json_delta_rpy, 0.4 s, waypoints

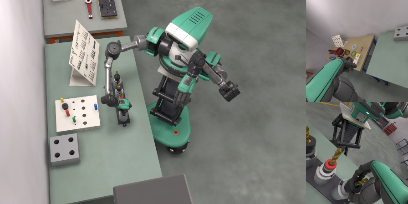R 470 -186 140, 0 -1 -100, -75 66 0, 35, tips 15 19 124, 24 70 126, 6 68 125, -10 43 56, -22 42 51. L 437 155 539, 0 0 -100, -100 0 0, 96, tips 15 12 123, 21 -106 124, 4 -106 125, -13 -107 122, -28 -104 102. Base. Camera 1299 336 1834, -49 -19 -85, -47 88 8

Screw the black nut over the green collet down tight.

{"right": {"position": {"x": 2.5, "y": -3.8, "z": -1.4}, "rotation": {"roll": 0.3, "pitch": -0.6, "yaw": -48.9}, "grip": 0.21, "thumb": {"thumb_x": 3.4, "thumb_y": 11.6, "thumb_z": -1.7}, "index": {"index_x": -1.9, "index_y": -11.5, "index_z": -2.3}, "middle": {"middle_x": 0.0, "middle_y": -6.9, "middle_z": -2.1}, "ring": {"ring_x": -0.3, "ring_y": -0.1, "ring_z": -0.1}, "little": {"little_x": 0.4, "little_y": 0.0, "little_z": -0.1}}, "left": {"position": {"x": 0.9, "y": -1.1, "z": -0.2}, "rotation": {"roll": 0.1, "pitch": 0.0, "yaw": 0.0}}, "base": {"forward": -0.1, "left": -0.1, "turn_left": 0.0}}
